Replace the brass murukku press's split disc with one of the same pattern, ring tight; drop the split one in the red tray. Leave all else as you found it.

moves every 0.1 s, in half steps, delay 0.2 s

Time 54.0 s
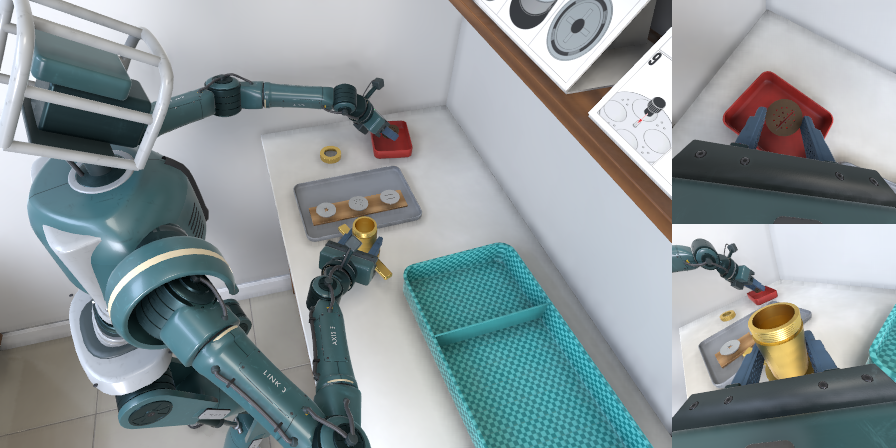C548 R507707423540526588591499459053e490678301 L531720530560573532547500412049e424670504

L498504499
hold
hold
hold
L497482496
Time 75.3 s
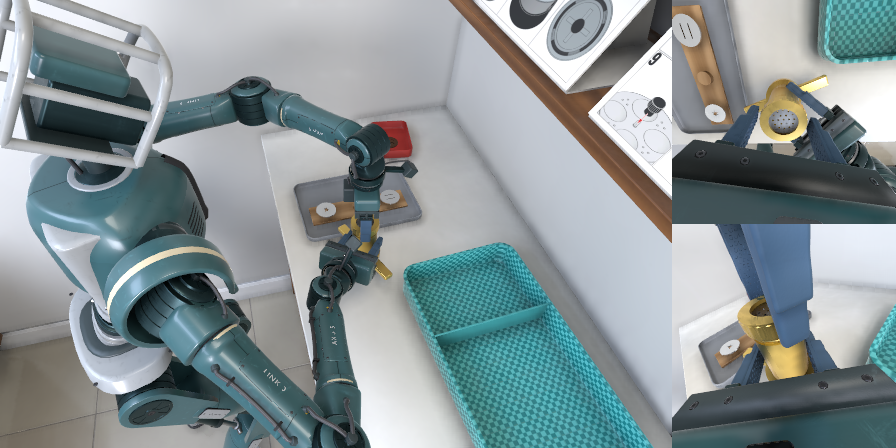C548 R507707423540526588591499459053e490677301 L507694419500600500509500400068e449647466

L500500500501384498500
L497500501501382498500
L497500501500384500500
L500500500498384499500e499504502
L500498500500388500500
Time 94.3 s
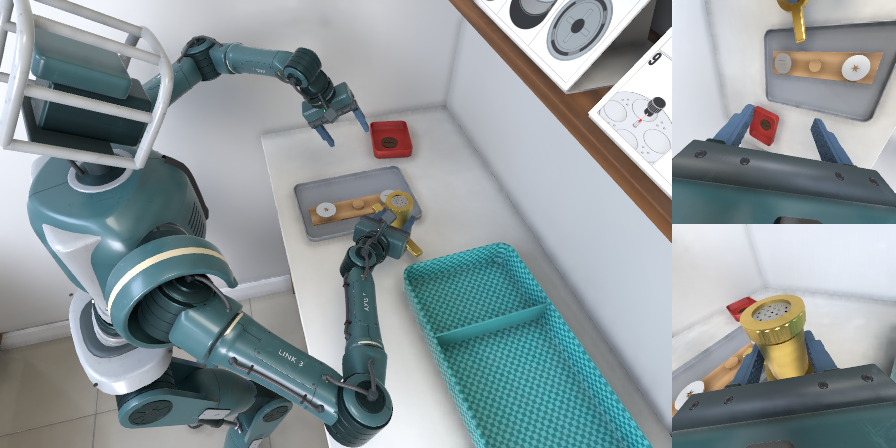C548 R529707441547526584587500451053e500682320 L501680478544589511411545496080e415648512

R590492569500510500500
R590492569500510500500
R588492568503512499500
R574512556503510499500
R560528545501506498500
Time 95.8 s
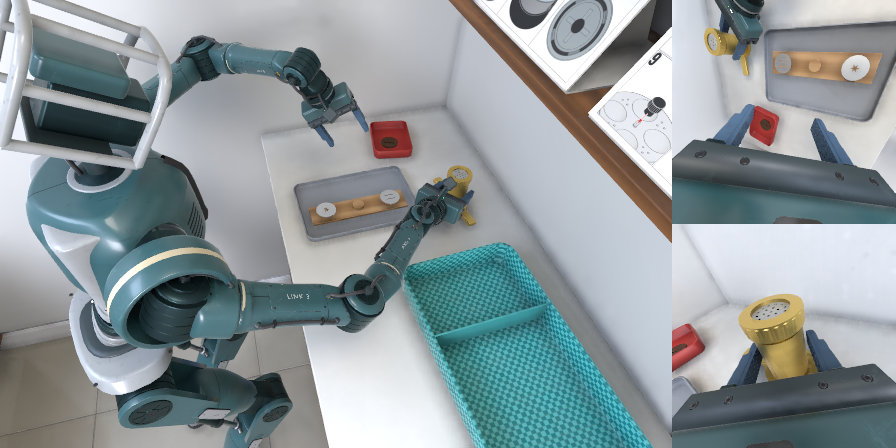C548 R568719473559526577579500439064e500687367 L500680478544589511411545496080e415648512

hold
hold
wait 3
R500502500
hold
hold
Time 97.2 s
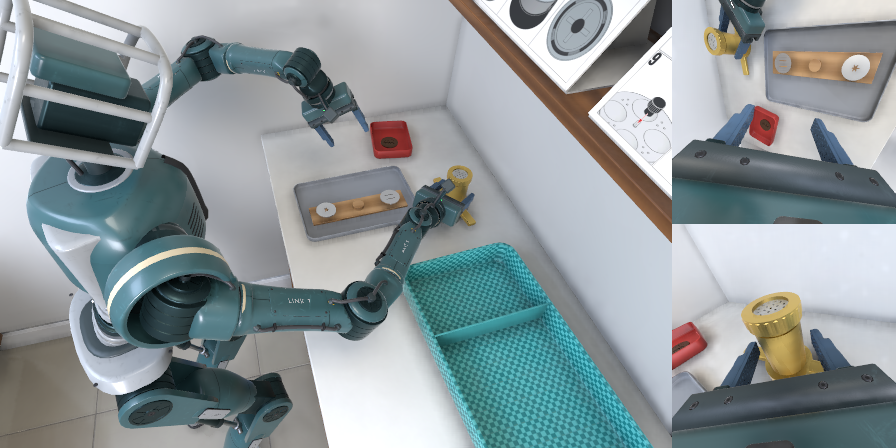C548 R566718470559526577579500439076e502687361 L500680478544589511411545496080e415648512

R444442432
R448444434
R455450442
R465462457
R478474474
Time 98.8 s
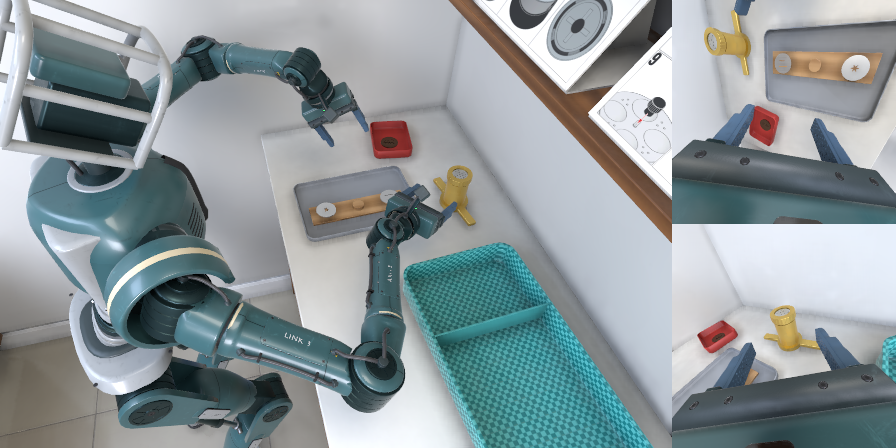C548 R547699445559526577579500439084e505677328 L500680478544589511411545496080e415648512

done
